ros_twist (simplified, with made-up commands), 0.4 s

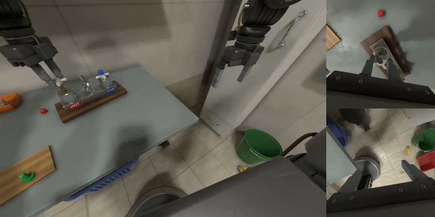R 400 -377 118, 0 0 -100, 0 -100 0, 110. L 569 231 138, 0 0 -100, 95 -32 0, 33. Base. Head -18 45. Camera 127 -25 343, 67 -22 -71, -31 -95 0

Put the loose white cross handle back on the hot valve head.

right_twist: {linear: {x: 0.000, y: 0.000, z: 0.000}, angular: {x: 0.00, y: 0.00, z: 0.00}}
right_gripper: {position: 0.110}
left_twist: {linear: {x: 0.001, y: 0.000, z: -0.020}, angular: {x: 0.00, y: 0.00, z: 0.00}}
left_gripper: {position: 0.019}
cmd_vel: {linear: {x: 0.000, y: 0.000}, angular: {z: 0.000}}
head: {pan: 0.00, tilt: 0.00}
